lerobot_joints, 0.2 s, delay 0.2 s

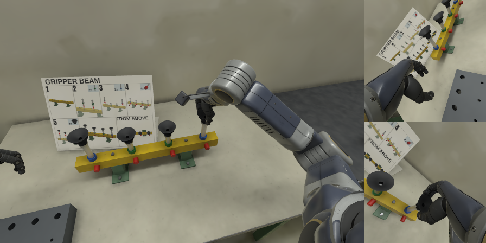R joints 42 68 -60 111 41 -102 42, 508 -185 225, 6 -9 -99, 100 1 6, 38, tips 15 16 124, 25 69 125, 6 69 126, -10 43 56, -22 42 51. L joints 87 70 -65 97 94 -86 -34, 422 381 192, 0 0 -100, -77 64 0, 52, tips 15 -13 124, 24 -81 125, 6 -80 125, -10 -40 66, -21 -39 60. Torso joints 573. Base. Head -13 45. Camera 112 -17 616, 69 -16 -71, -23 -97 0
{"right_j1.pos": 41.9, "right_j2.pos": 68.4, "right_j3.pos": -60.2, "right_j4.pos": 111.3, "right_j5.pos": 40.6, "right_j6.pos": -101.6, "right_j7.pos": 42.3, "right_grip.pos": 39, "right_thumb_x.pos": 14.8, "right_thumb_y.pos": 16.3, "right_thumb_z.pos": 124.2, "right_index_x.pos": 24.7, "right_index_y.pos": 69.2, "right_index_z.pos": 125.3, "right_middle_x.pos": 6.0, "right_middle_y.pos": 69.1, "right_middle_z.pos": 125.8, "right_ring_x.pos": -10.0, "right_ring_y.pos": 43.4, "right_ring_z.pos": 55.7, "right_little_x.pos": -21.7, "right_little_y.pos": 41.7, "right_little_z.pos": 51.0, "left_j1.pos": 87.0, "left_j2.pos": 70.2, "left_j3.pos": -64.9, "left_j4.pos": 97.0, "left_j5.pos": 93.7, "left_j6.pos": -85.8, "left_j7.pos": -34.4, "left_grip.pos": 54, "left_thumb_x.pos": 15.0, "left_thumb_y.pos": -13.2, "left_thumb_z.pos": 124.2, "left_index_x.pos": 24.2, "left_index_y.pos": -80.6, "left_index_z.pos": 125.3, "left_middle_x.pos": 5.9, "left_middle_y.pos": -80.3, "left_middle_z.pos": 125.3, "left_ring_x.pos": -9.5, "left_ring_y.pos": -40.3, "left_ring_z.pos": 66.3, "left_little_x.pos": -21.5, "left_little_y.pos": -38.9, "left_little_z.pos": 59.7, "t1.pos": 572.6, "forward.pos": 0.0, "left.pos": 0.0, "turn_left.pos": 0.0, "pan.pos": -13.0, "tilt.pos": 44.9}

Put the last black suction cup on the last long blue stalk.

{"right_j1.pos": 41.9, "right_j2.pos": 68.3, "right_j3.pos": -60.2, "right_j4.pos": 111.3, "right_j5.pos": 40.6, "right_j6.pos": -101.6, "right_j7.pos": 42.3, "right_grip.pos": 73, "right_thumb_x.pos": 14.7, "right_thumb_y.pos": 3.7, "right_thumb_z.pos": 124.2, "right_index_x.pos": 23.7, "right_index_y.pos": 88.0, "right_index_z.pos": 125.2, "right_middle_x.pos": 6.1, "right_middle_y.pos": 87.8, "right_middle_z.pos": 124.8, "right_ring_x.pos": -10.0, "right_ring_y.pos": 41.6, "right_ring_z.pos": 60.7, "right_little_x.pos": -21.3, "right_little_y.pos": 39.9, "right_little_z.pos": 56.0, "left_j1.pos": 87.1, "left_j2.pos": 70.2, "left_j3.pos": -64.9, "left_j4.pos": 97.0, "left_j5.pos": 93.7, "left_j6.pos": -85.9, "left_j7.pos": -34.4, "left_grip.pos": 54, "left_thumb_x.pos": 15.0, "left_thumb_y.pos": -13.6, "left_thumb_z.pos": 124.2, "left_index_x.pos": 24.1, "left_index_y.pos": -81.3, "left_index_z.pos": 125.2, "left_middle_x.pos": 5.8, "left_middle_y.pos": -80.4, "left_middle_z.pos": 125.3, "left_ring_x.pos": -9.5, "left_ring_y.pos": -40.3, "left_ring_z.pos": 66.4, "left_little_x.pos": -21.3, "left_little_y.pos": -39.0, "left_little_z.pos": 59.8, "t1.pos": 572.6, "forward.pos": 0.0, "left.pos": 0.2, "turn_left.pos": 0.0, "pan.pos": -12.9, "tilt.pos": 44.9}
